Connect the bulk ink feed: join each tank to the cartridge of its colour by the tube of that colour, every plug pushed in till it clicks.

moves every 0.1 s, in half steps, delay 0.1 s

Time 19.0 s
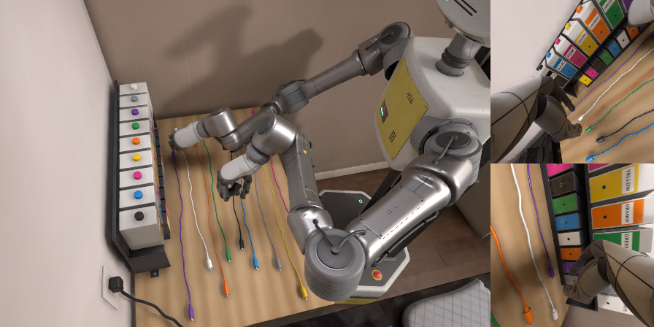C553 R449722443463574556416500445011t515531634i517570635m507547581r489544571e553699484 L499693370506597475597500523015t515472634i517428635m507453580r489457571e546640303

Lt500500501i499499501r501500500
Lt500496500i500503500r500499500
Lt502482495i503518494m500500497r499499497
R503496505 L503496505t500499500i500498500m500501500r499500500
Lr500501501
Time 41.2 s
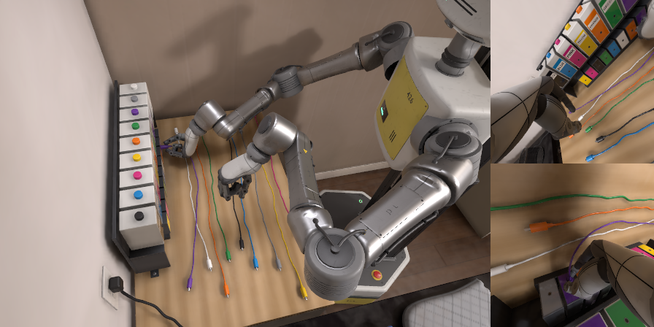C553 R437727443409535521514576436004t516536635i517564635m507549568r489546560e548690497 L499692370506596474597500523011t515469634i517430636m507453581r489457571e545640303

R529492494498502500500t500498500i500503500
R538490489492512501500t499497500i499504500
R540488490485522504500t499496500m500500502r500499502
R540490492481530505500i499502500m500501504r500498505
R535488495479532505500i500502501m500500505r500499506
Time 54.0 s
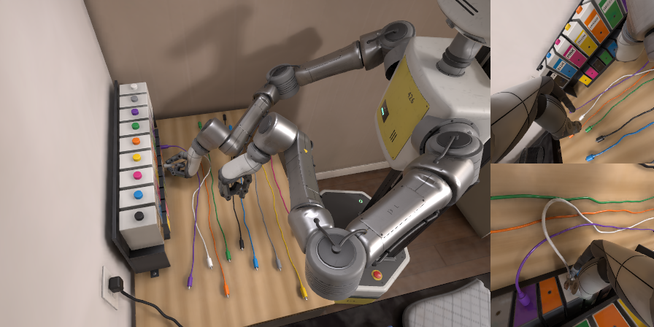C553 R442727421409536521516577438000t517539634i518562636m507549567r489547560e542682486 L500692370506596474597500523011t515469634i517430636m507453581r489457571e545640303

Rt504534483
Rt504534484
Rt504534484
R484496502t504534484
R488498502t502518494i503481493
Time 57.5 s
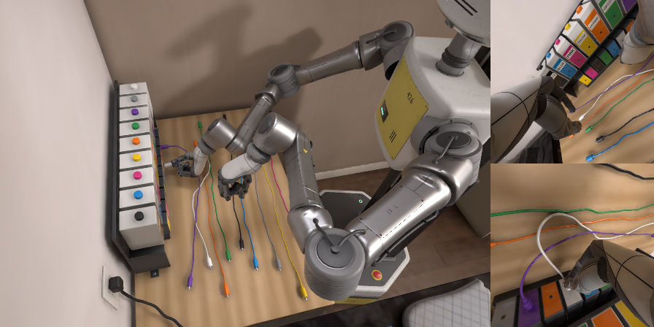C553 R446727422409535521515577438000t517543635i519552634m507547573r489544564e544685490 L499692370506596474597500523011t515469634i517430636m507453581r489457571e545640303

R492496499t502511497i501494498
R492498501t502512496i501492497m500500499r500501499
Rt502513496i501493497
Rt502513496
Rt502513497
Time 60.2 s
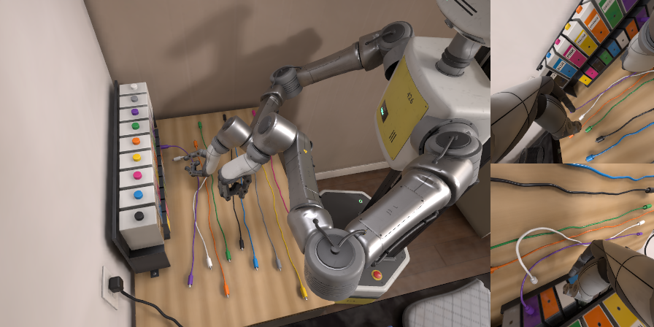C553 R459723422412538528509571430009t516533634i517568635m507548580r489543571e547689494 L499692370506597475597500523011t515469634i517430636m507453581r489457571e545640303

R510476546476534497500
R501478547476534497500
R497478546476534497500
R495480546478534499500
R493480546478534499500 L499498506
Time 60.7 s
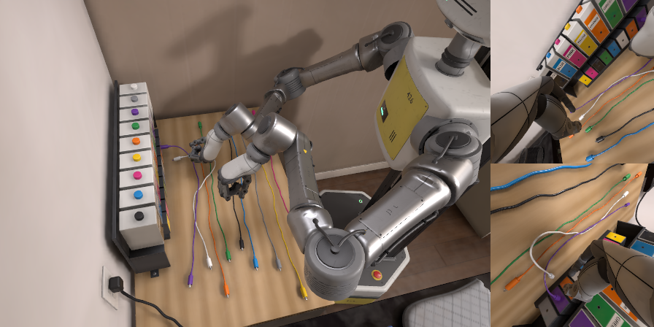C553 R461718433424549543488554417009t516533634i517568635m507548580r489543571e551694498 L499693370506596474597500523011t515469634i517430636m507453581r489457571e545640303

R494482544476534497500 L486500526497510504500
R492482543476534497500 L471502550493522505500
R490484543476534497500 L458504569491532507500
R490484543476534499500 L455506574489538507500
R492482543476534499500 L458506571489540507500
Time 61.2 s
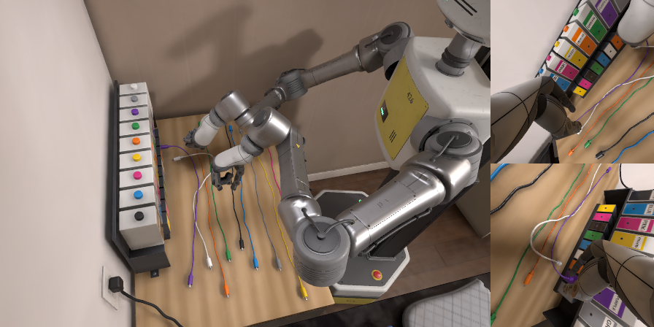C553 R459714445440561552463537415009t516533634i517568635m507548580r489543571e554696499 L492693381499595469600503506011t515469634i517430636m507453581r489457571e541641309

R492482541478534497500 L460506567491540509500e476498543
R490482541478534497500 L463506563491538509500
R490484543476534497500 L463504561491538509500
R491486545476532499500 L463506559491540509500
R491486547478532499500 L463506557491540509500
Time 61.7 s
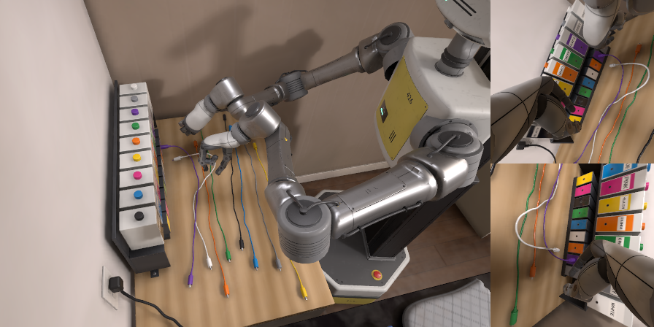C553 R458711455457573553442522422009t516533634i517568635m507548580r489543571e555698499 L482695395484592464597508476011t515469634i517430636m507453581r489457571e535641320

R491488547478534497500 L466508556491540509500
R489488547476534497500 L466508556491540507500
R491490547476534497500 L466510554491540507500e490500525
R491490549478534499500 L466512554491540507500e490500527
R491494551478534499500 L466514554491540509500e490502529
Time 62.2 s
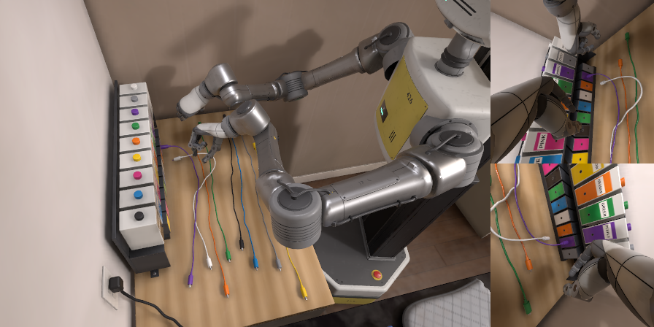C553 R455709468476586546419508441009t516533634i517568635m507548580r489543571e555698499 L471698411464586465580509441011t515469634i517430636m507453581r489457571e532641328

R490498553476532497500 L466518554491540509500
R490504555476532497500 L466524554491540509500
R490508557476534497500 L466530552491540507500
R490514559478534497500 L467536550491540507500
R490514557480530499500 L467542548491540507500
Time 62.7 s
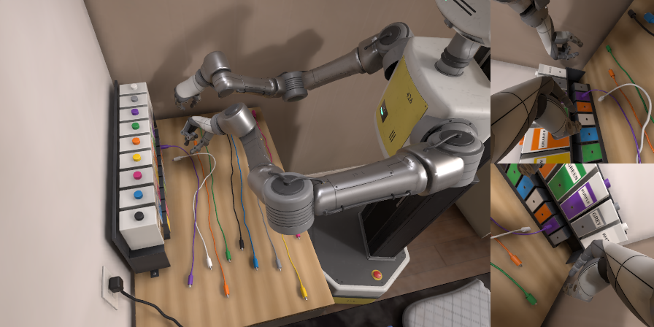C553 R453710480489594533407502464009t516533634i517568635m507548580r489543571e556699500 L462703424449581471557507418011t515469634i517430636m507453581r489457571e529642336

R495510538488518500500 L469552548493538507500
L469558546493538509500
R502498500500502500500 L469560544493536507500
R502496498 L473552536493532507500
L485532522495520503500
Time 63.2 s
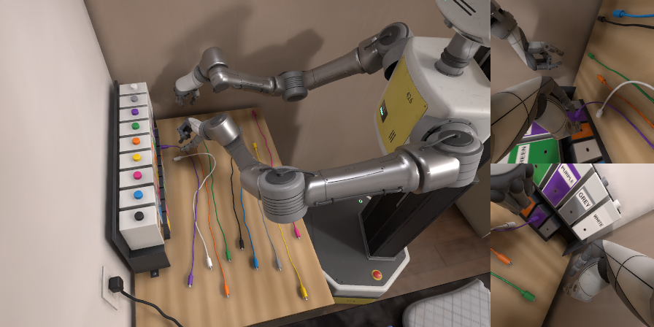C553 R452713487494597525403500478009t516533634i517568635m507548580r489543571e556699500 L452717438436575484525501403011t515469634i517430636m507453581r489457571e528650346

L497512508
hold
L502498498
hold
hold
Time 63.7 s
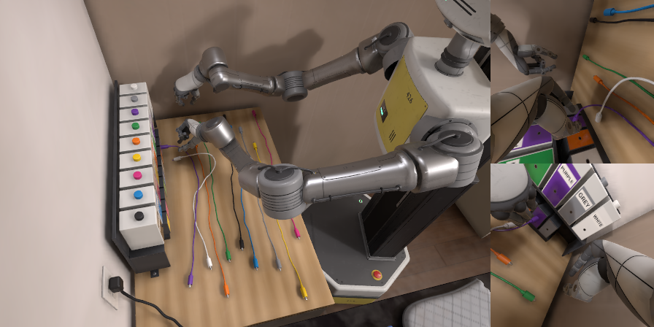C553 R452713487494597525403500478009t516533634i517568635m507548580r489543571e556699500 L450720440434574487519500402011t515469634i517430636m507453581r489457571e528652349

L503500496
R500496498
hold
hold
hold
L496522497e502516512
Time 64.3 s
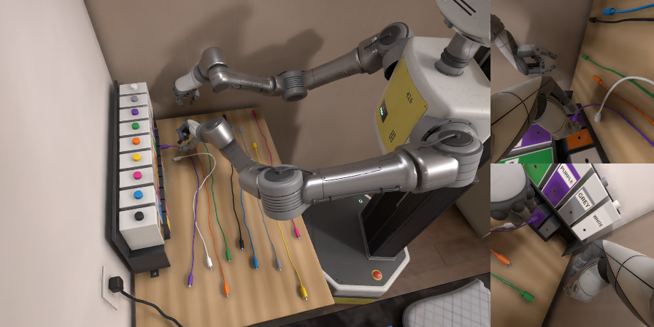C553 R451713487494597525403500478009t516533634i517568635m507548580r489543571e556699500 L450720440434574487519500402011t515469634i517430636m507453581r489457571e528652349

L490548497e508536517
L489564494500502498500
L492560497
L496548497
L500538498
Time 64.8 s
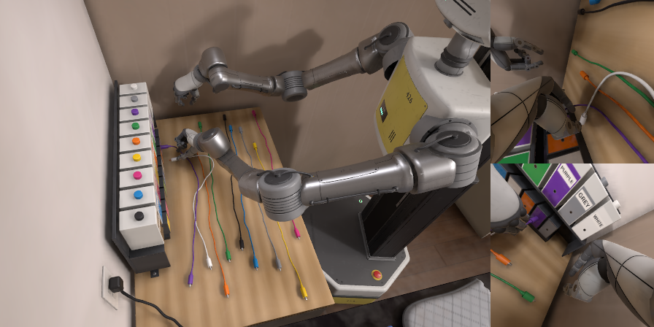C553 R451713487494597525403500478009t516533634i517568635m507548580r489543571e556699500 L448733439435575488518500402011t515469634i517430636m507453581r489457571e529660352

L500518498
hold
R502498498
hold
Li499499500
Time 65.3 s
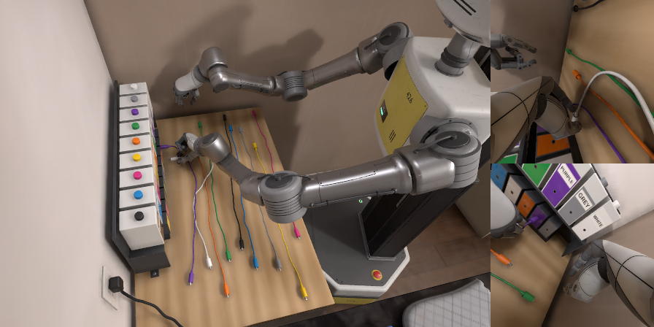C553 R451713487494597525403500478009t516533634i517568635m507548580r489543571e556699500 L448737439435575488518500402011t515469634i516430636m507453581r489457571e530665353

hold
L502500498t500496500i500504500
Lt501495500i501505500
L502500500i501506500
Lt501496500i501506500
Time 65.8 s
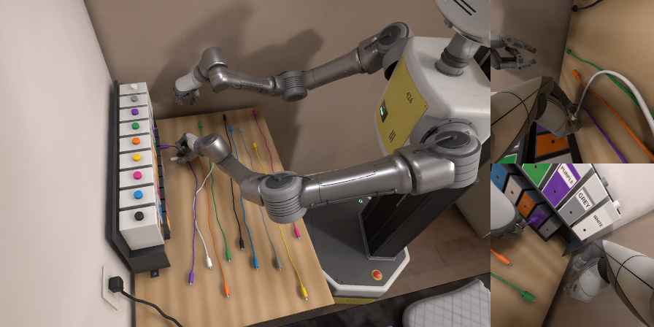C553 R451713487494597525403500478009t516533634i517568635m507548580r489543571e556699500 L448737439435575488518500402006t516465634i517434636m507453581r489457571e530665353

Lt501496500i501506500
Li501506500
Lt501496500i501506500
Lt501496500i500502500
L504490499t501496500i500500499
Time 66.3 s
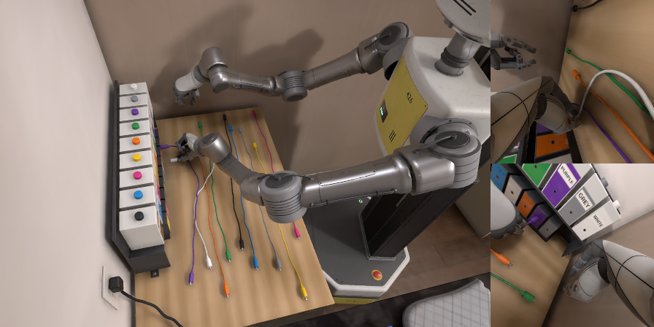C553 R451713487494597525403500478009t516533634i517568635m507548580r489543571e556699500 L448737439435575488518500402000t517460634i518442636m507453581r489457571e530665353

L508478499t500499500i500501499
L508474499t500493498i501509497m500500498r500500499
Lt501491497i502511496m500500497r500499498
Lt501489497i502511496m500500496r500500497
Lt501491498i501504499r500499497
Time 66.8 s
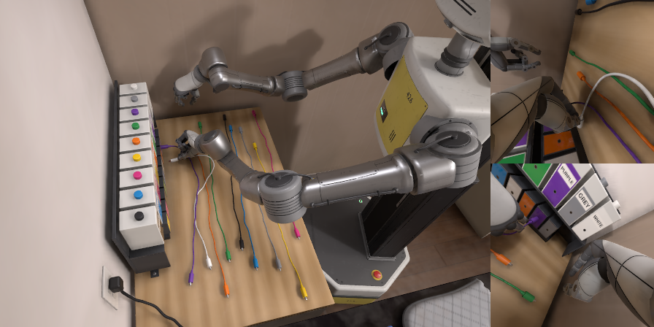C553 R451713487494597525403500478009t516533634i517568635m507548580r489543571e556699500 L449733439435575488518500402000t517459635i519448635m507453578r489456570e530662352

Lt501491498
L500504500t501492498i500503499
L498514498t500499498i499497500m500500502r500501502
L498520498t499508499i498487500m500500503r500501504
L498512498t498511500i497484501m500500504
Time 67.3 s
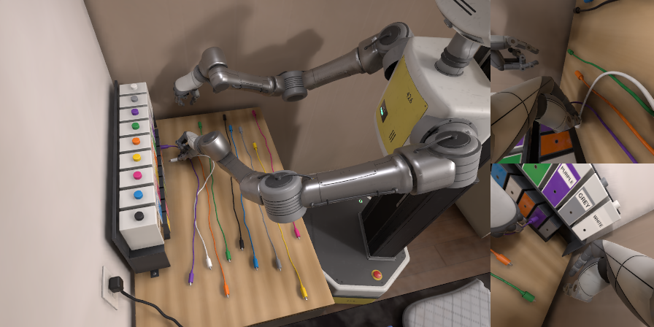C553 R451713487494597525403500478009t516533634i517568635m507548580r489543571e556699500 L448736439435575488518500402000t517459634i518445635m507453577r489456568e530663353

Li498486499
hold
L502492498i500496499
L504480499
L506462501
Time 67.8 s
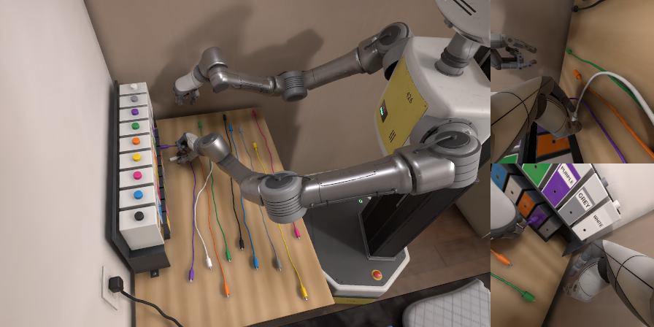C553 R451713487494597525403500478009t516533634i517568635m507548580r489543571e556699500 L448736439435575488518500402012t515469635i517430635m507453581r489457571e530665353

L508446501i499499501
L512438502500498500500
L514434502500498502500
L516448502i500502500e490458497
L508470499
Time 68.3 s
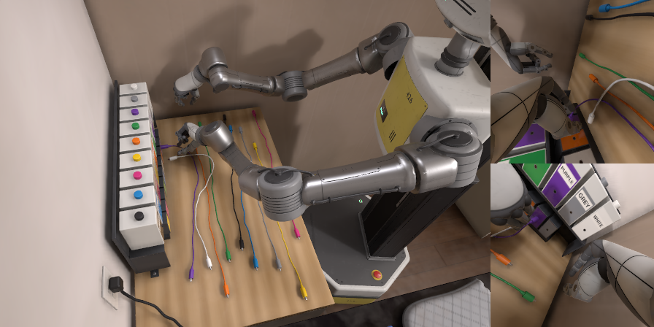C553 R451713487494597525403500478009t516533634i517568635m507548580r489543571e556699500 L450722439434574487519500402013t515469635i516428636m507453581r489457571e528655350

hold
L502500498
hold
L498506500499504504500
L492526499500514514500
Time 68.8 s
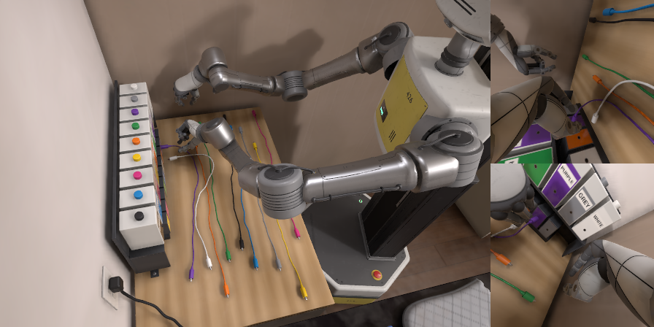C553 R451713487494597525403500478009t516533634i517568635m507548580r489543571e556698500 L450720439434574487519500402012t515469635i516430636m507453581r489457571e528651349

L486544498499522522500
L484548496500526526500
L484546496500526526500
L489550494499526524500
L491550495499520520500
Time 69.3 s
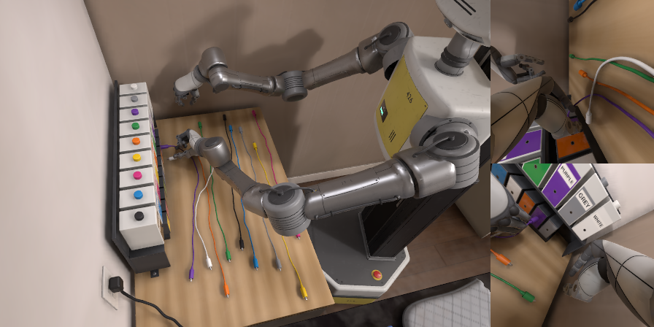C553 R451713487494597525403500478009t516533634i517568635m507548580r489543571e556698500 L446729440421562499502501400012t515469635i516430636m507453581r489457571e533669347

L494546497
L496534497
L500514500500500502500
hold
hold
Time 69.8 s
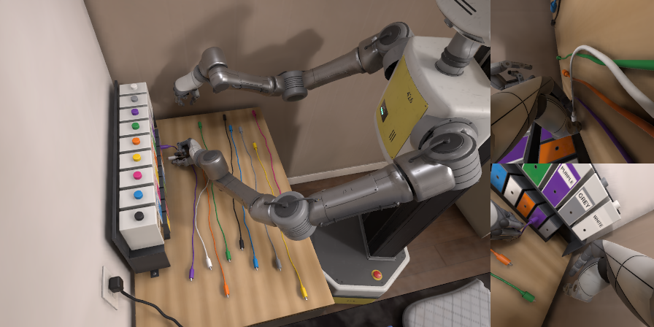C553 R451713487494597525403500478009t516533634i517568635m507548580r489543571e556698500 L444739440416555506493500400012t515469635i516430636m507453581r489457571e540684351

hold
Lt501496500i501504500
L502500500t501494500i501505500
Lt501494500i501506500
L500502498t501494500i501507500
Lt501493500i501507500
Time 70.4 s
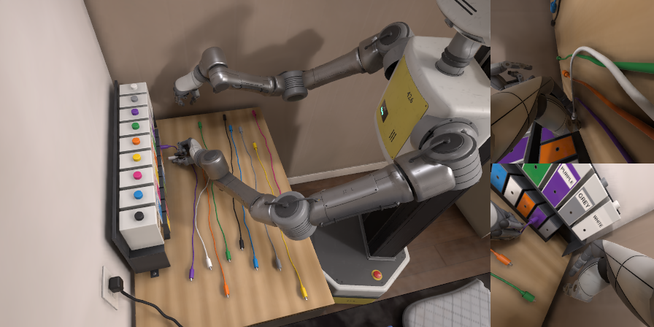C553 R451713487494597525403500478009t516533634i517568635m507548580r489543571e556698500 L444739440416554506493500400007t516466635i517433636m507453581r489457571e540685351

Lt501493499i501508499
L500502498t501491499i501509499
L500500498t501491497i501509497
L504488499t502480493i503519492m500500497r500500498
L508476499t504468487i506530486r500500497
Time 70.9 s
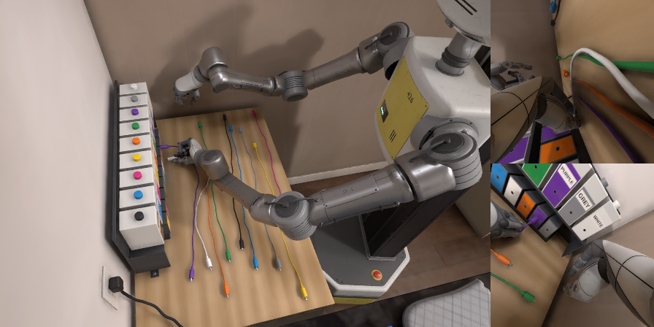C553 R451713487494597525403500478009t516533634i517568635m507548580r489543571e556698500 L444739440416554506493500400000t516462635i517439637m507453580r489457571e540684351

L506476501t504469488m500500496r500500497
Lt503478493i504521493m500500497r500500497
Lt502483494i503517494m500500497r500500497
L502498498t502483494m500500497r500500497
Lt502483494m500500497r500499497
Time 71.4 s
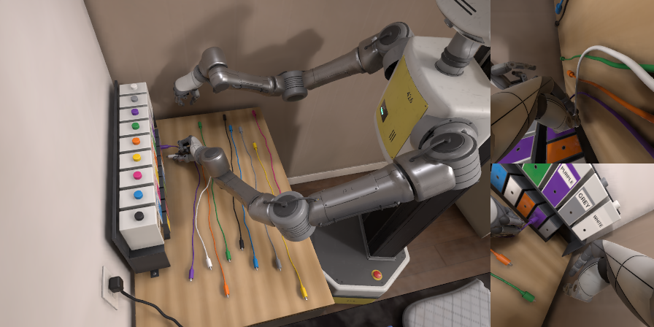C553 R451713487494597525403500478009t516533634i517568635m507548580r489543571e556698500 L445736440416554506493500400000t517461635i520439637m507453575r489456566e538681349

Lt502482494m500500497r500499497
L502494498t502482494m500500497r500499497
Lt502482494m500500497
Lt502482494m500500497r500499498
Lt502482494m500499498
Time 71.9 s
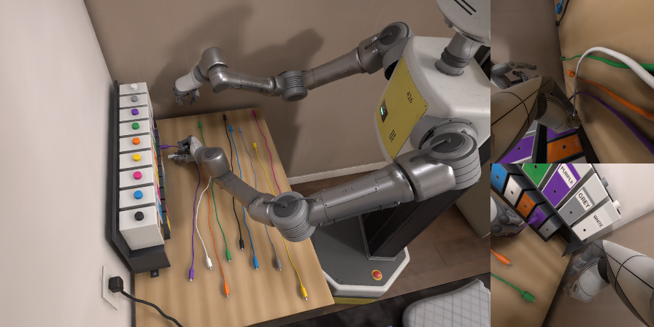C553 R451713487494597525403500478009t516533634i517568635m507548580r489543571e556698500 L445735440416554506493500400000t516461635i517439637m507452570r489455562e538681348

Lt502482494m500499498r500498499
Lt502482494
L504482501t502482494
L506454501498498500500t502482494
L506424501494496499500t502480494i503519493
L504404501490492499500t502480494
L502394498488488498500t503477492i504522491
